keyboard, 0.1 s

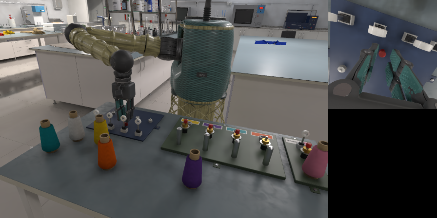R -154 401 773, 0 100 0, -94 0 35, 26. Camera 455, 1 43 90, 100 -3 0

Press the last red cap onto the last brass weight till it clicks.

> f7
